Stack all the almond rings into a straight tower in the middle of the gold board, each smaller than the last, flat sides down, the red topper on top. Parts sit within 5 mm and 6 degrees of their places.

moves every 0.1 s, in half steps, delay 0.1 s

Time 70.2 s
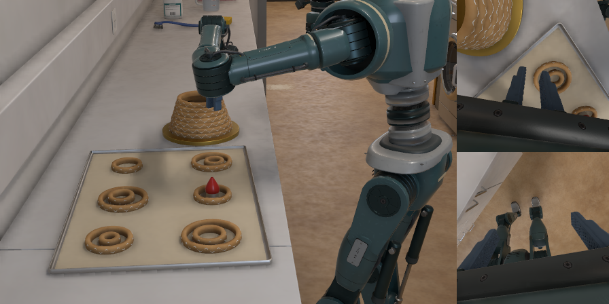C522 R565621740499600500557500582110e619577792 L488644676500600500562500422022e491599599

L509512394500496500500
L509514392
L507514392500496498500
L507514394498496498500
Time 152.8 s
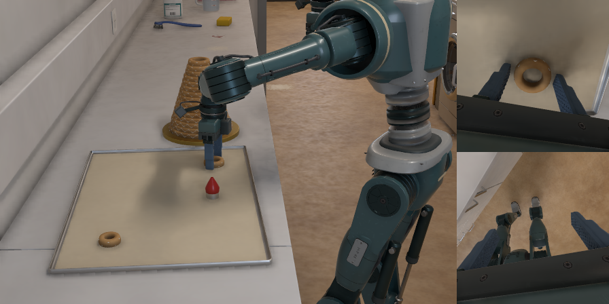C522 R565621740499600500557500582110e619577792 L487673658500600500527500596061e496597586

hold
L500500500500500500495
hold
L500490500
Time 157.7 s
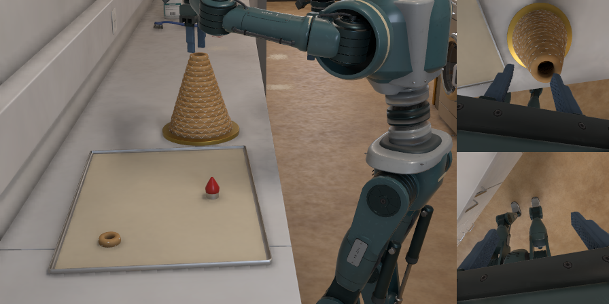C522 R566621740499600500557500582110e619577792 L474610713499600500539500592057e489573639

L475510395500498498500
L477516395498498500500
L475520397498498500500
L475522399
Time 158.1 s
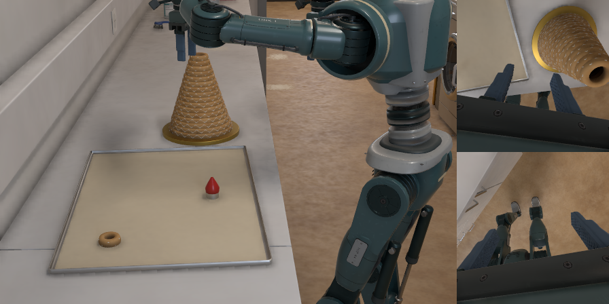C522 R565621740499600500557500582110e619577792 L468613691500600500538500593057e487577618

L475522397500496500500e512510404
L475524397
L475524397
L477526401498498498500
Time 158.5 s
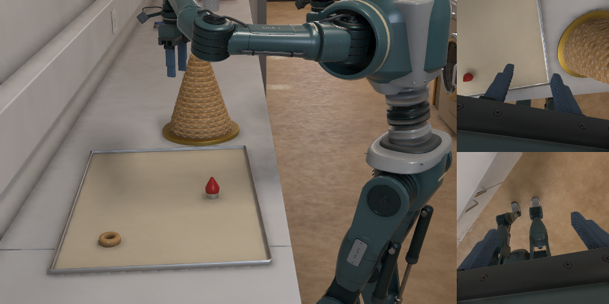C522 R565621740499600500557500582110e619577792 L463618669500600501536500593057e490580598

L477528401
L475530401500496500500
L475530399
L477530399500498500500
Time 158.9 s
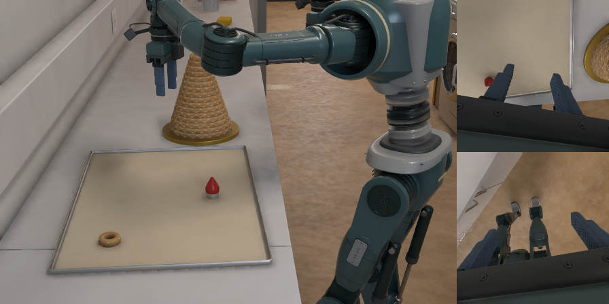C522 R565621740499600500557500582110e619577792 L457624647500600500534500594057e497583582

L477532401
L475534401498498500500
L474534403498496500500
L476534403
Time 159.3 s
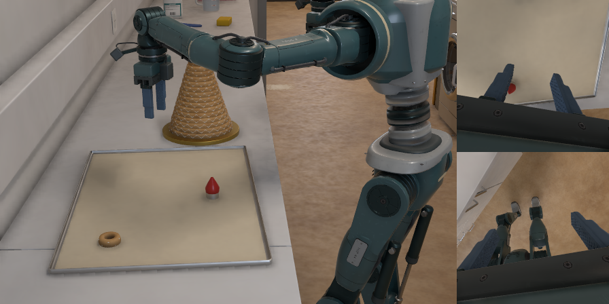C522 R565621740499600500557500582110e619577792 L452631626500600500533500594057e505585572

L477536401500498500500
L477536401500498500500
L476536403500498500500
L476538403500498500500
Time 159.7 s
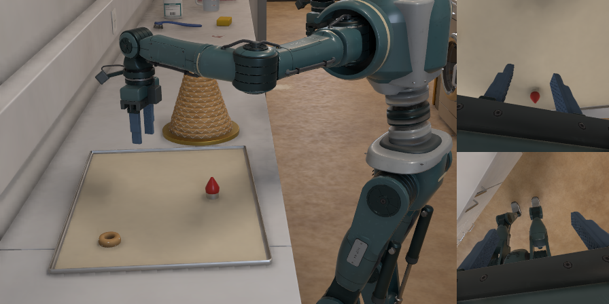C522 R565621740499600500557500582110e619577792 L447639605500600500531500595057e511585565

L476540405500496500500
L476542405
L476544405
L476546405500498502500
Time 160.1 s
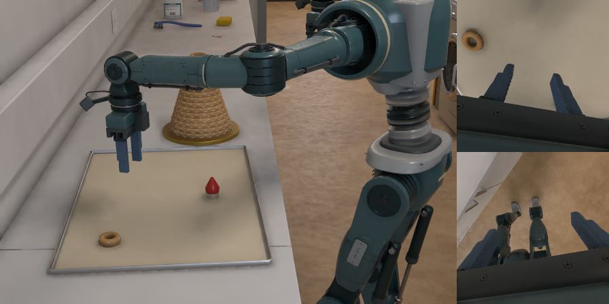C522 R565621740499600500557500582110e619577792 L441647584501600500529499596057e513586563

L476550407
L478552413500498500500
L478558417500498500500
L482558432498498502500e465518533
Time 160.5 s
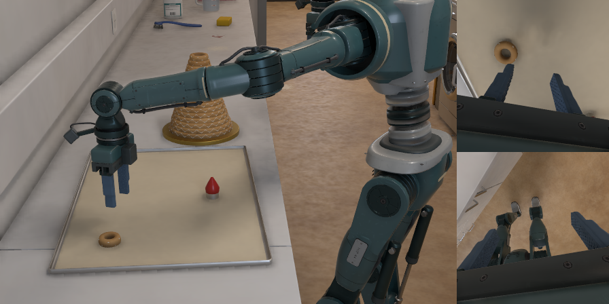C522 R565621740499600500557500582110e619577792 L437658564501600501528499596057e509589567

L487554452498498502500
L493536474
L498518490
hold
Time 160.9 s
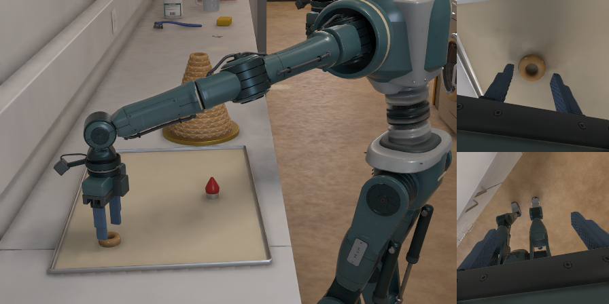C522 R565621740499600500557500582110e619577792 L434668555500600500527500596057e505593573

hold
L500500500
L500504500
L500508502
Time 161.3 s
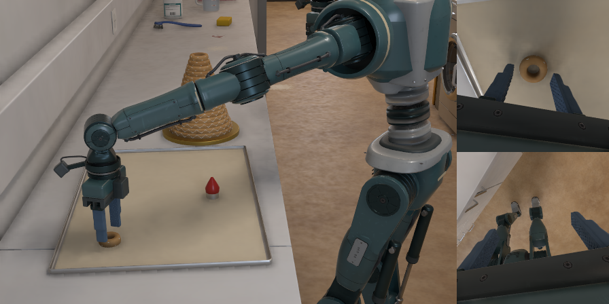C522 R565621740499600500557500582110e619577792 L434668555500600500527500596057e505593573

L498510502
L498510502
L500510500
L502512500
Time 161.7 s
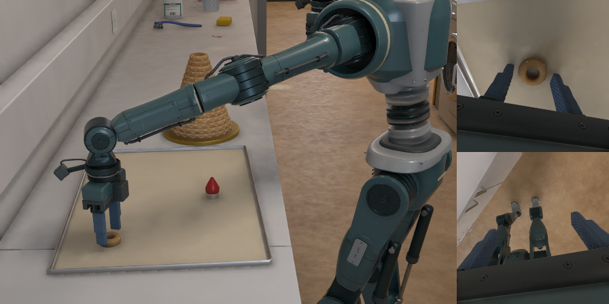C522 R565621740499600500557500582110e619577792 L434670556500600500527500596057e504594574

L500512500
L500512500
L500508500
hold
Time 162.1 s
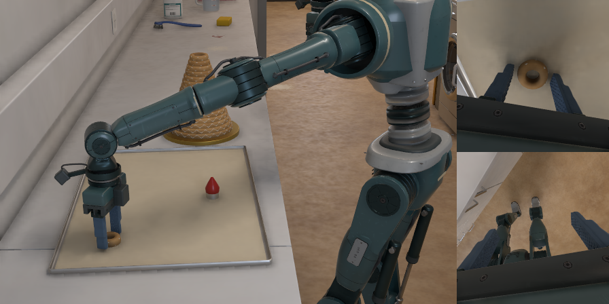C522 R565621740499600500557500582110e619577792 L434673556500600500527500596057e503595575

hold
L500500500500500500483
hold
hold
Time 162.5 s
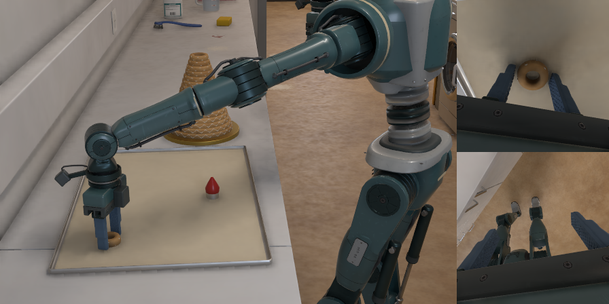C522 R565621740499600500557500582110e619577792 L434673555500600500527500596043e503595575

hold
L500500500500500500496
hold
L500498500
L500482500
L500464504
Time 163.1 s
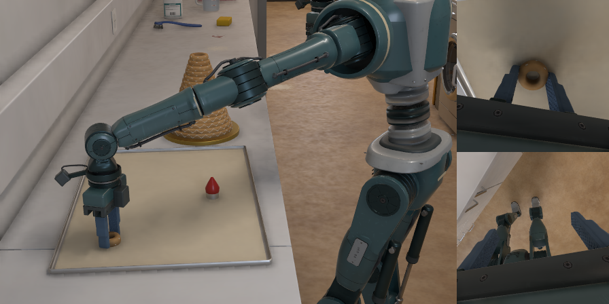C522 R565621740499600500557500582110e619577792 L434672556500600500527500596041e504594574

L505450526500498500500
L513444550
L520442575500498500500
L524444589500496500500
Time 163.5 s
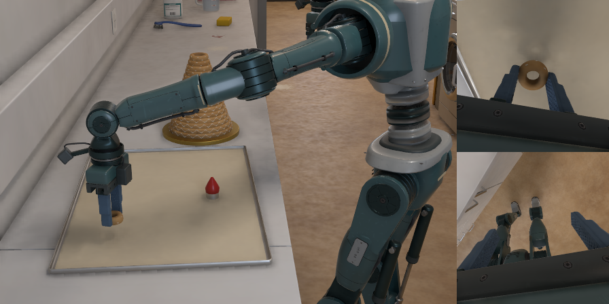C522 R565621740499600500557500582110e619577792 L437660565499600500526500597041e510588566

L524448597
L523452601500498498500
L525454603500496498500
L525454601
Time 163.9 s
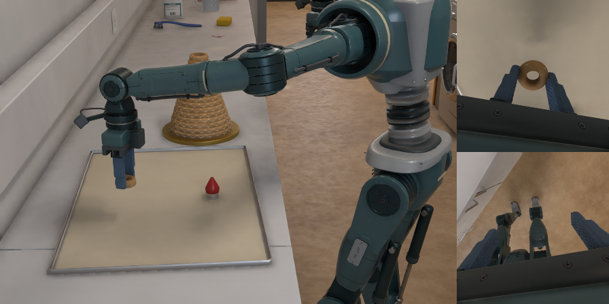C522 R565621740499600500557500582110e619577792 L442649587500600499523501597041e513586563

L525456601
L525458603502498500500
L523460603500496500500
L523460603
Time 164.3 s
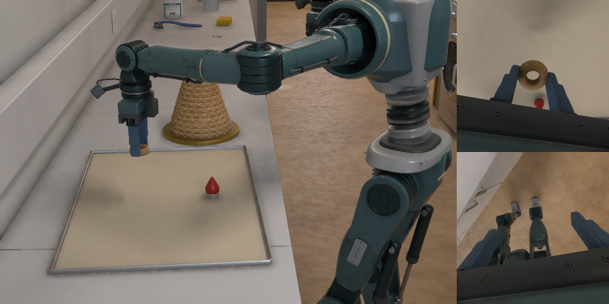C522 R565621740499600500557500582110e619577792 L447640608499600500521501598041e510585566

L525460605500496498500
Re502500500 L525460603e465490537
L525462605502498500500
L525460605502498500500
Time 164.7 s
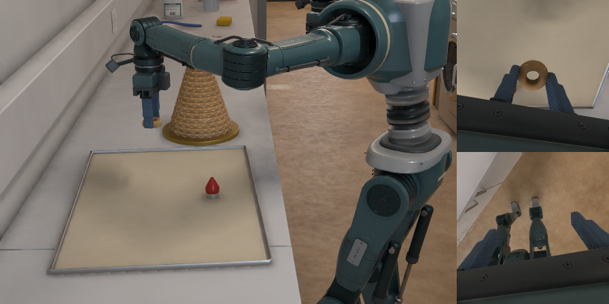C522 R566621740499600500557500582110e619577792 L453631631500600500519500598041e502584575

L527464603500496500500
L525464605500496500500
L525466605
L525466607500498500500
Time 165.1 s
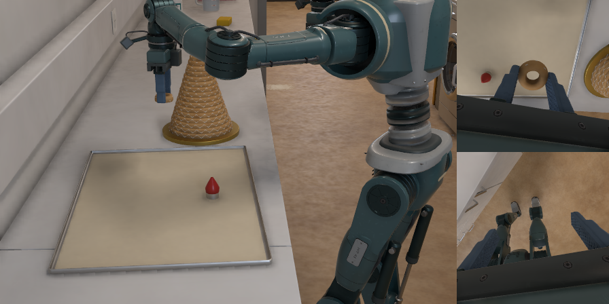C522 R565621740499600500557500582110e619577792 L459624653500600500517500599041e494582588

L525466605500496500500e470478577
L525466605
L525468605502498500500
L527472607502498500500
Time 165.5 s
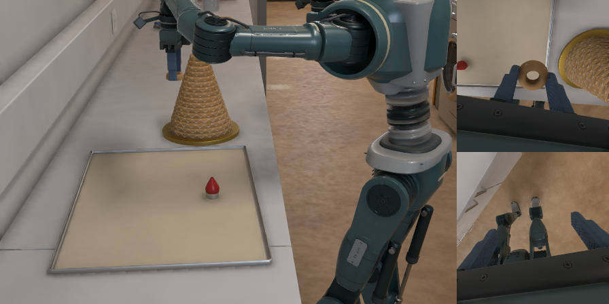C522 R565621740499600500557500582110e619577792 L464617676500600500515500599041e488578607

L527472607500496500500
L525472607500496500500
L525476607
L527480609502498500500
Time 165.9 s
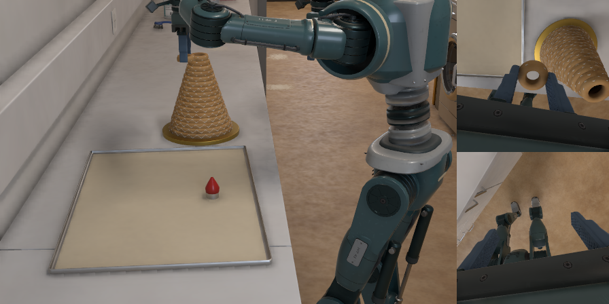C522 R565621740499600500557500582110e619577792 L470611699500600500512500599041e487574628

L527488609502496500500
L525496605
L520512581500498500500
L513524552
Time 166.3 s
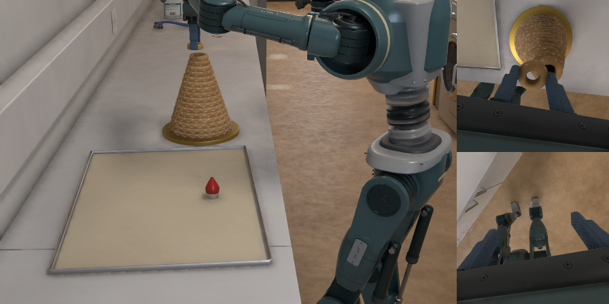C522 R566621740499600500557500582110e619577792 L476610720500600500510500599041e492572649

L505520526
hold
hold
L500500498
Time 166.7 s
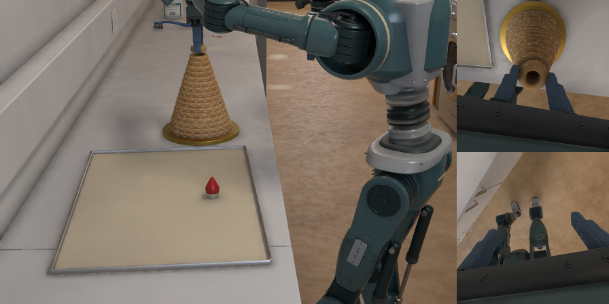C522 R565621740499600500557500582110e619577792 L477613724500600500510500599041e493573652

hold
L500504500
L500508500
L500512500
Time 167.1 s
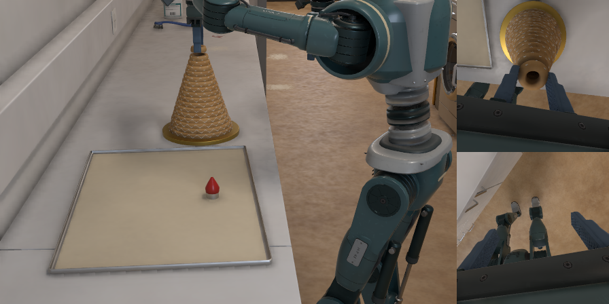C522 R565621740499600500557500582110e619577792 L477614724500600500510500599041e493573652

L500512500
hold
hold
L500500500
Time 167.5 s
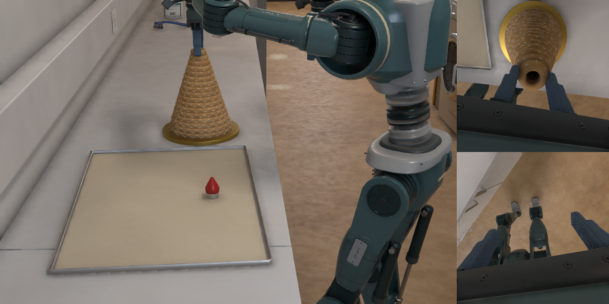C522 R565621740499600500557500582110e619577792 L477615724500600500510500599041e493574652

hold
L500500500500500500509
hold
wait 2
L500498500
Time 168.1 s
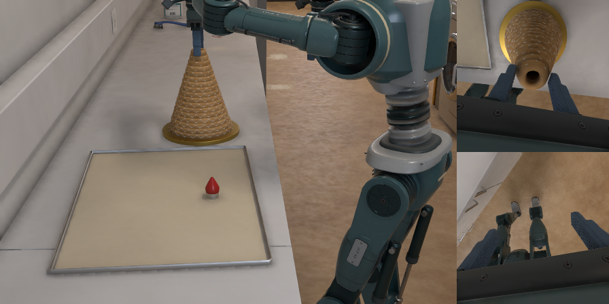C522 R565621740499600500557500582110e619577792 L477615724500600500510500599050e493574652

L500484500
L500470496
L503460474
L503460446
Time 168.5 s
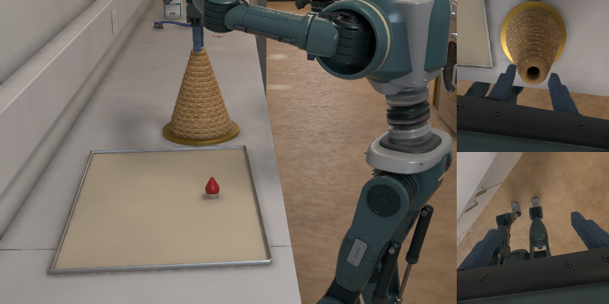C522 R566621740499600500557500582110e619577792 L477610722500600500510500599050e493572650

L506478416500502500500e478476411
L509500398e479482389
L511516390500502500500e481504385
L511524394e489518388
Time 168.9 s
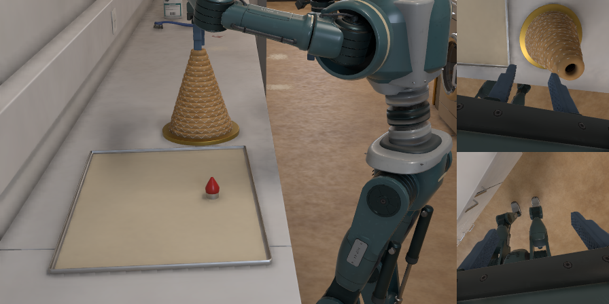C522 R565621740499600500557500582110e619577792 L478608701500600501511500599050e488569628

L509530394498502500500
L509534396498504498500
L511538396
L511540398
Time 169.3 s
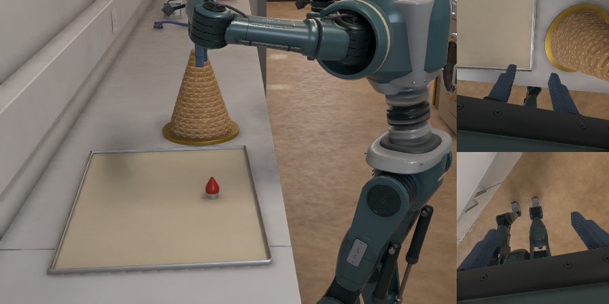C522 R565621740499600500557500582110e619577792 L480615679500600500513500599050e489574605

L509540396500502500500
L509542398
L509544400498502500500
L509546400
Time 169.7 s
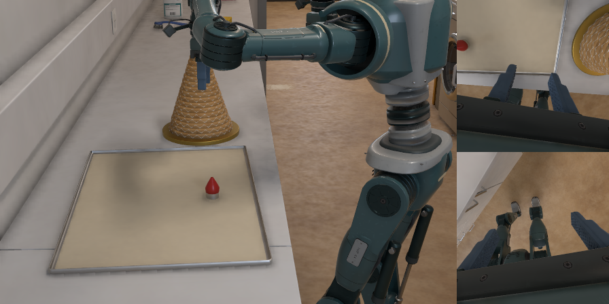C522 R565621740499600500557500582110e619577792 L482624657500600500515500599050e497580584

L509548402500502498500
L508550404500504498500
L508552404
L508554404498502500500
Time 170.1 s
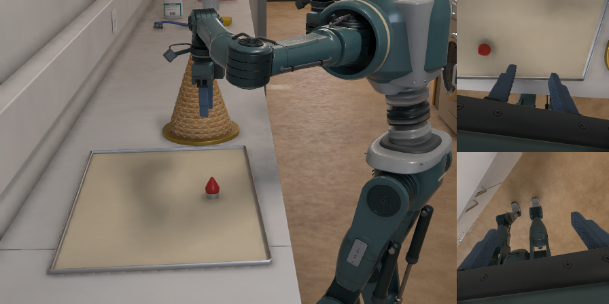C522 R565621740499600500557500582110e619577792 L484635636500600501516499599050e511584566

L508556408
L508562408500502500500
L508566416500504500500
L508568424
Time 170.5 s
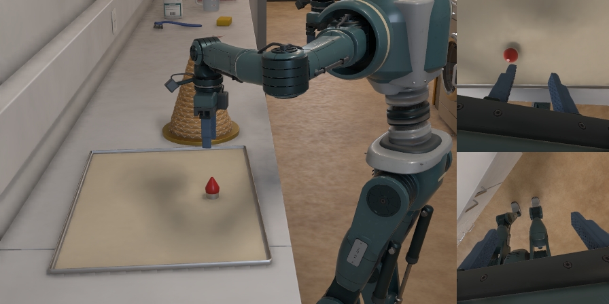C522 R566621740499600500557500582110e619577792 L486648616500600500518500598050e527584554

L505564446
L503552468
L500530486
hold
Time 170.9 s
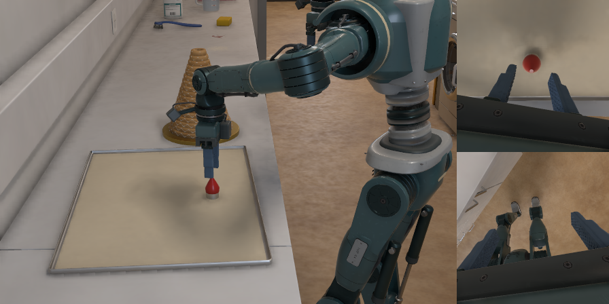C522 R565621740499600500557500582110e619577792 L487659608500600500519500598050e531583552

hold
L500500500500502500500
hold
hold
